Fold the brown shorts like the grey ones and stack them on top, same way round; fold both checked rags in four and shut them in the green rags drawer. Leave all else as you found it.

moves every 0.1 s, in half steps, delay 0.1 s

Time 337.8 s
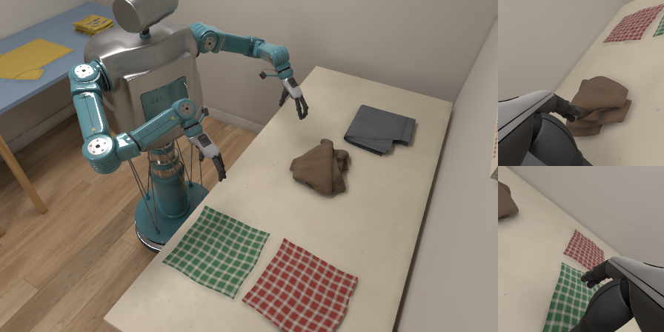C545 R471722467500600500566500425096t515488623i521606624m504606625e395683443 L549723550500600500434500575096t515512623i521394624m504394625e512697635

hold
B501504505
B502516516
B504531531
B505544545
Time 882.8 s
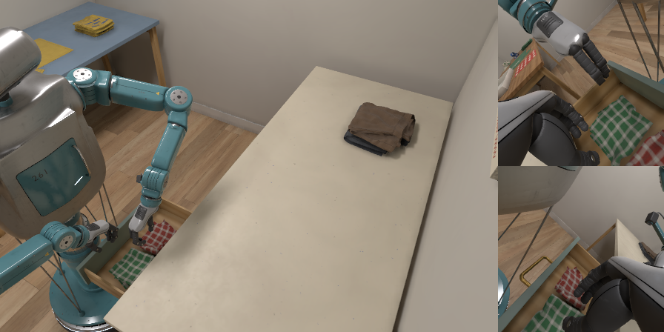C545 R381757415501600501553499585031t515524624i521570625m504570625e328694336 L414757425504600506553492584032t515477624i521430625m504429625e444681505

R494488493 L501488503
hold
R500500500499500502500
hold
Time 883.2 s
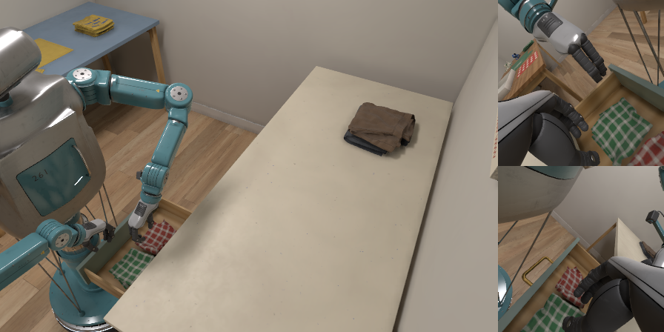C545 R381756414500600500553500585031t515524624i521570625m504570625e328693335 L414756425504600506553493584032t515477624i521430625m504429625e444680506

hold
L500500500
hold
hold
R501500503
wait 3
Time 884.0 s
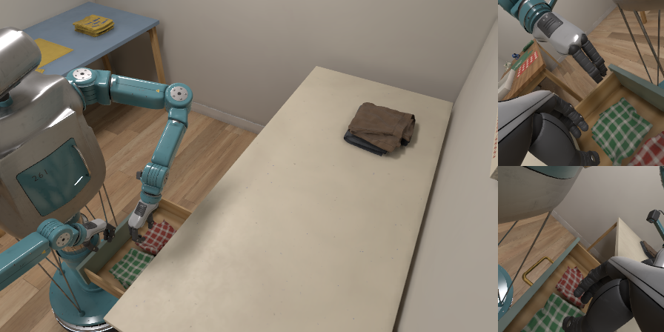C545 R381756414500600500553500584031t515524624i521570625m504570625e328693336 L415756425504600506553493584032t515477624i521430625m504429625e444680506

R502502496501506498500t500497500i500502500m500502500
R504506491501514498500
R507510485502524496500
R509514485504530495500
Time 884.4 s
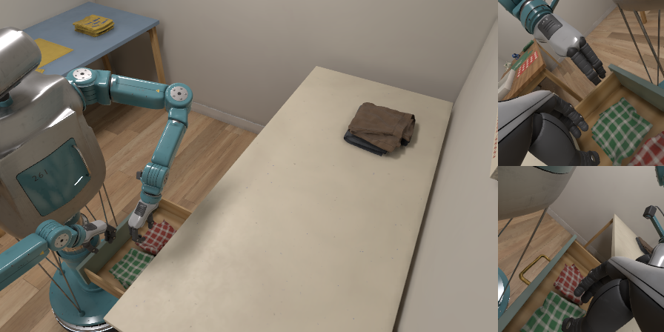C545 R382757412501600501561499579036t515521624i521572625m504572625e325695335 L415756425504600506553493584032t515477624i521430625m504429625e444680506

R510514483504534495500
R510514483503534495500
R510514483503534495500
R509514485503534495500e472524509
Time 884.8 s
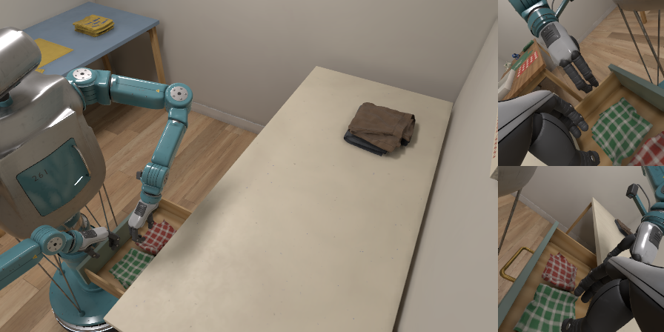C545 R384759409505600503577495564036t515521624i521572625m504572625e319699336 L414756425504600506553493584032t515477624i521430625m504429625e444680506

R509514485503534495500
R510514483503534495500
R510516483504534495500
R512518484503534495500
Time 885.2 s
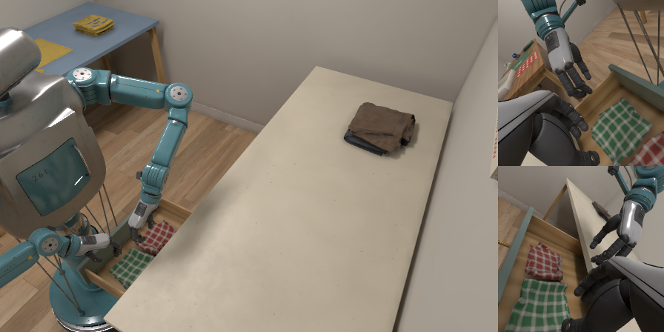C545 R386763405509599504591490539036t515521624i521572625m504572625e312706340 L414756425504600506553493584032t515477624i521430625m504429625e444680506

R515524487501532494500
R517530488501532494500
R521536488500534491500
R525540489498534490500
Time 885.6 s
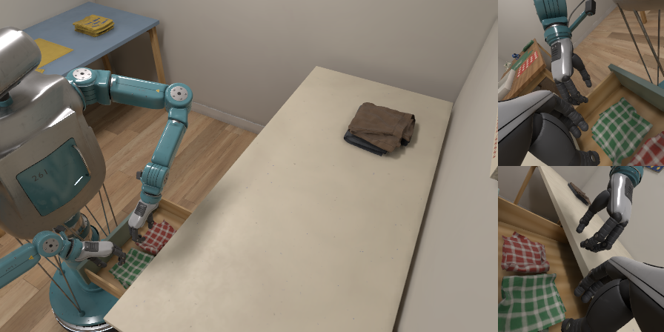C545 R390768403514599502597486519036t515521624i521572625m504572625e309712344 L415756425504600506553493584032t515477624i521430625m504429625e444680506

R526544488496532489500
R526544488496532489500
R525544489497534492500e502540547
R522546490497532492500e504536548
